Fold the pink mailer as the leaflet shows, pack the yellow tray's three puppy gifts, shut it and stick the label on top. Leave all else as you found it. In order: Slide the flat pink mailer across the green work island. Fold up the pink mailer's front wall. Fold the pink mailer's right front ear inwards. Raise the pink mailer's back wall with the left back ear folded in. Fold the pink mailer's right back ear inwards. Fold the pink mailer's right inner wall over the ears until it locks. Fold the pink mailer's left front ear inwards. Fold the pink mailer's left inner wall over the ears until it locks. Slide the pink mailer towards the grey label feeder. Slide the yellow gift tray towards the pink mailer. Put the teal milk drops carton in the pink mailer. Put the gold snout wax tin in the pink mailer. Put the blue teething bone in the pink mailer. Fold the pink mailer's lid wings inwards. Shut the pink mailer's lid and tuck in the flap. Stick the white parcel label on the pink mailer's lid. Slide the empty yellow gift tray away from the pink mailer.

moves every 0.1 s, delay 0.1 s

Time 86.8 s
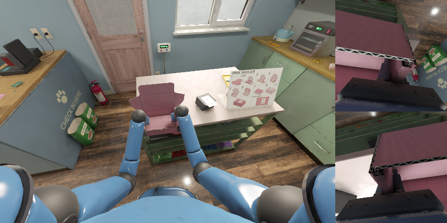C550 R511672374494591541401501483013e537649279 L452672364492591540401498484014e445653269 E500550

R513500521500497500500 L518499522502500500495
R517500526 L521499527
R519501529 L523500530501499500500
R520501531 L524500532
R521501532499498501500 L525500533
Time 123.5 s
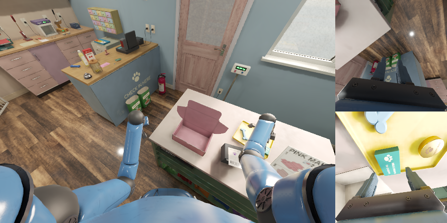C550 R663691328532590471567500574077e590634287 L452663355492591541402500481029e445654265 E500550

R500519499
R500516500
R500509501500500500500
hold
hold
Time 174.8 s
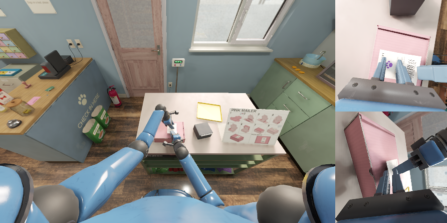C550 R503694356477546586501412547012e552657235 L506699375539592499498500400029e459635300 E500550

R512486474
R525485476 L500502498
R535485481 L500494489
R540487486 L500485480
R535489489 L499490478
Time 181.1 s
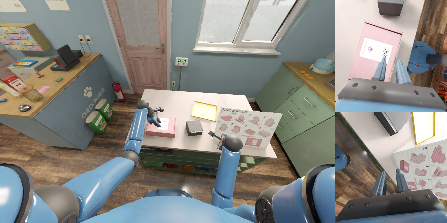C550 R580673327521588542540453579028e546657235 L479682368539592499498500400028e447643290 E500550

B486463516
B485461516
B485460517
B485459518
B484458518
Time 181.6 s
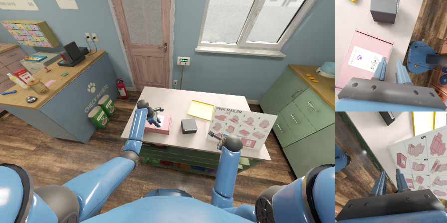C550 R580673327521588542540453579028e546657235 L479682368539592499498500400028e447643290 E500550

B484456518
B484455519
B483454520
B482454520
B482453520
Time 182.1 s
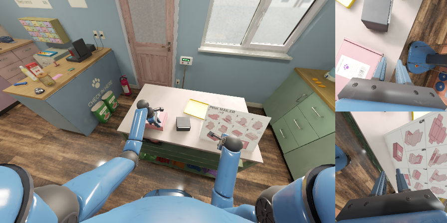C550 R580673327521589542540453579028e548657234 L479682368538592499498500400028e449643289 E500550

B482452521
B482450521
B482450521
B481450521
B481449522
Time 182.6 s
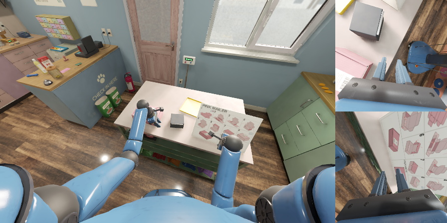C550 R580673327521588542540453579028e549657234 L479682368538592499498500400028e449643289 E500550

B481448522
B481448522
B481449522
B481448523
B481448523
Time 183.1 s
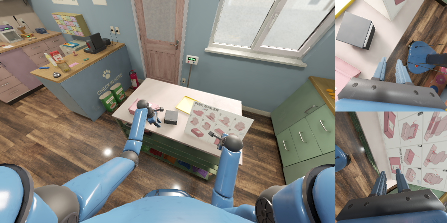C550 R580673327521588542540453579028e549657234 L479682368538592500498500400028e449643289 E500550

B480447522
B480448522
B481448522
B481448522
B481448522
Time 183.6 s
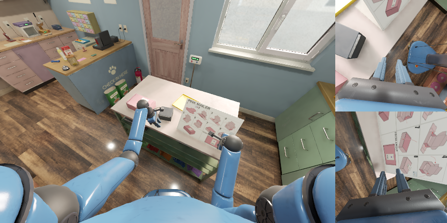C550 R580673328521588542540453579028e549657234 L479682368538592500498500400028e449643289 E500550

B481448523
B481449522
B481450521
B482451521
B482451521
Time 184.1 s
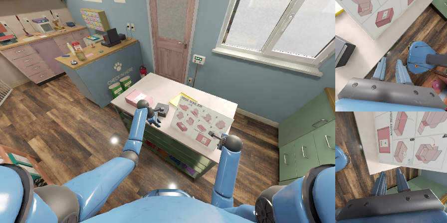C550 R580673327521589542540453579028e548657234 L479682368538592499498500400028e448643289 E500550

B482451521
B482452520
B483454520
B483455520
B484456519
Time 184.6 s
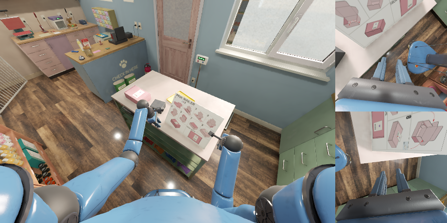C550 R580673327521589542540453579028e546657235 L479682368538592499498500400028e446643290 E500550

B484456518
B484458518
B484459518
B485460517
B486462516
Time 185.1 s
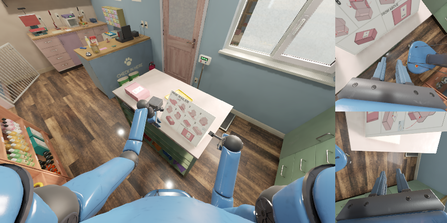C550 R580673327521589542540453579028e548657234 L479682368538592499498500400028e448643289 E500550

B486464516
B487465515
B487466514
B488468514
B488469513
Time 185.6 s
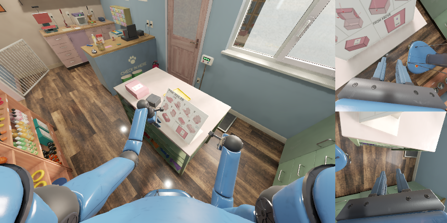C550 R580673327521589542540453579028e547657234 L479682368538592499498500400028e448643289 E500550

B489471512
B490473512
B491475511
B491477510
B491479509
